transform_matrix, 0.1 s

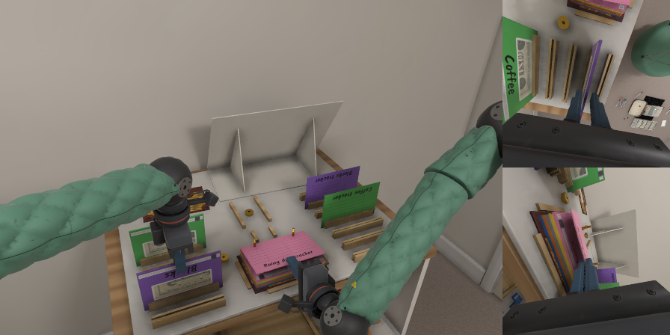R 707 4 59, 99 1 -16, 16 0 99, 0. L 741 256 121, 0 0 -100, -100 -1 0, 16. Base. Camera 151 321 702, 80 -31 -52, -37 -93 -1
right matrix: -0.006 0.164 0.986 0.707 1.000 -0.001 0.006 0.004 0.002 0.986 -0.164 0.059; gripper: 0.000
left matrix: 0.007 -1.000 0.000 0.741 -1.000 -0.007 0.002 0.256 -0.002 0.000 -1.000 0.121; gripper: 0.016
base: 0.000 0.000 0.000

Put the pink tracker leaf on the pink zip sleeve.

right matrix: -0.006 0.164 0.986 0.706 1.000 -0.002 0.006 0.004 0.003 0.986 -0.164 0.059; gripper: 0.016
left matrix: 0.007 -1.000 -0.001 0.741 -1.000 -0.007 0.002 0.256 -0.002 0.001 -1.000 0.121; gripper: 0.000
